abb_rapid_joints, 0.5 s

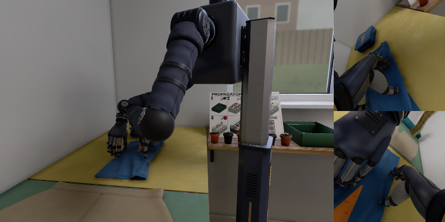R joints 48 -7 -73 47 80 -60 -70, 455 161 833, 0 0 -100, -34 94 0, 76, tips 15 1 124, 21 92 126, 4 92 125, -12 93 122, -28 94 107. L joints -1 39 -37 114 49 -56 -34, 332 115 834, -1 0 -100, -34 94 0, 76, tips 15 -1 124, 21 -92 125, 4 -92 125, -13 -92 122, -27 -92 108. Torso joints 825. Base. Camera -203 848 1183, 50 -85 -17, -86 -50 -2
T_ROB_R: MoveAbsJ [48.0,-7.4,-72.6,47.1,80.4,-59.7,-70.4], vmax, fine, tool0;
T_ROB_R: g_MoveTo 76.0;
T_ROB_R: Set_thumb [14.8,1.0,124.3];
T_ROB_R: Set_index [20.6,91.9,125.8];
T_ROB_R: Set_middle [3.8,92.2,125.4];
T_ROB_R: Set_ring [-12.5,92.8,121.7];
T_ROB_R: Set_little [-27.6,94.2,107.3];
T_ROB_L: MoveAbsJ [-1.5,38.7,-36.8,113.9,48.9,-55.6,-33.8], vmax, fine, tool0;
T_ROB_L: g_MoveTo 75.7;
T_ROB_L: Set_thumb [14.8,-1.4,124.2];
T_ROB_L: Set_index [20.7,-91.7,125.4];
T_ROB_L: Set_middle [3.9,-92.4,125.4];
T_ROB_L: Set_ring [-12.6,-92.4,122.0];
T_ROB_L: Set_little [-26.9,-92.3,108.1];
Set_torso [825.1];
Set_base [0.0,0.0,0.0];

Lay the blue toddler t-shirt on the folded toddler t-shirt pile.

T_ROB_R: MoveAbsJ [47.4,-8.5,-72.3,44.1,80.6,-59.0,-72.8], vmax, fine, tool0;
T_ROB_R: g_MoveTo 75.9;
T_ROB_R: Set_thumb [14.9,1.6,124.2];
T_ROB_R: Set_index [20.6,91.2,125.8];
T_ROB_R: Set_middle [3.8,91.4,125.4];
T_ROB_R: Set_ring [-12.4,92.8,121.6];
T_ROB_R: Set_little [-27.6,94.5,107.4];
T_ROB_L: MoveAbsJ [-1.8,38.0,-37.6,111.0,49.1,-53.3,-35.7], vmax, fine, tool0;
T_ROB_L: g_MoveTo 75.8;
T_ROB_L: Set_thumb [14.9,-2.2,124.3];
T_ROB_L: Set_index [20.7,-91.5,125.4];
T_ROB_L: Set_middle [3.9,-92.6,125.4];
T_ROB_L: Set_ring [-12.6,-92.2,121.9];
T_ROB_L: Set_little [-27.3,-94.5,107.7];
